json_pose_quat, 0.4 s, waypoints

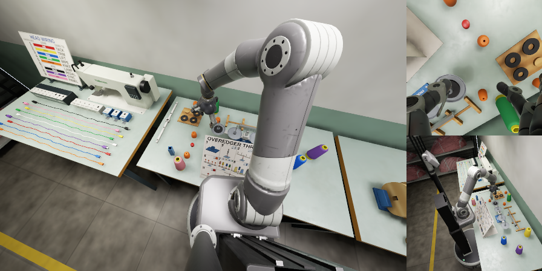R 529 185 896, 3 0 -100, 80 60 2, 88, tips 0 -57 176, 30 119 162, 0 54 178, -30 122 160. Base. Camera 7 162 1568, 51 4 -86, 9 -100 0
{"arm": {"position": [0.529, 0.185, 0.896], "rotation": [0.012, 0.449, 0.893, 0.008], "gripper": 0.088, "thumb": [0.000, -0.057, 0.176], "index": [0.030, 0.119, 0.162], "middle": [0.000, 0.054, 0.178], "ring": [-0.030, 0.122, 0.160]}, "base": [0.000, 0.000, 0.000]}

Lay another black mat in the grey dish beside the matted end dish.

{"arm": {"position": [0.610, 0.316, 0.850], "rotation": [0.010, 0.471, 0.882, 0.013], "gripper": 0.089, "thumb": [0.000, -0.058, 0.176], "index": [0.030, 0.124, 0.158], "middle": [0.000, 0.055, 0.178], "ring": [-0.030, 0.125, 0.157]}}
